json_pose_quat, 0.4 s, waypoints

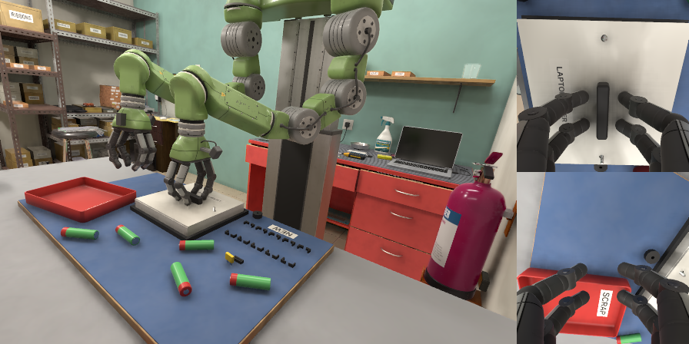R 513 -196 100, 11 5 -99, -40 91 0, 34, tips 19 -25 146, 18 25 147, -18 25 147, -18 -25 147. L 478 11 62, 0 0 -100, 100 -1 0, 33, tips 19 25 147, 18 -24 147, -18 -23 146, -18 24 146. Base. Camera 878 488 314, -78 -55 -28, -59 80 9
{"right": {"position": [0.513, -0.196, 0.100], "rotation": [0.060, -0.206, 0.977, 0.014], "gripper": 0.034, "thumb": [0.019, -0.025, 0.146], "index": [0.018, 0.025, 0.147], "middle": [-0.018, 0.025, 0.147], "ring": [-0.018, -0.025, 0.147]}, "left": {"position": [0.478, 0.011, 0.062], "rotation": [0.002, -0.709, -0.705, 0.002], "gripper": 0.033, "thumb": [0.019, 0.025, 0.147], "index": [0.018, -0.024, 0.147], "middle": [-0.018, -0.023, 0.146], "ring": [-0.018, 0.024, 0.146]}, "base": [0.000, 0.000, 0.000]}

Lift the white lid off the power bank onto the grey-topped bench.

{"right": {"rotation": [0.060, -0.207, 0.977, 0.014], "thumb": [0.019, -0.026, 0.146], "middle": [-0.018, 0.025, 0.146], "ring": [-0.018, -0.025, 0.146]}, "left": {"gripper": 0.020, "thumb": [0.019, 0.016, 0.147], "index": [0.018, -0.015, 0.147], "middle": [-0.018, -0.015, 0.146], "ring": [-0.018, 0.016, 0.146]}}
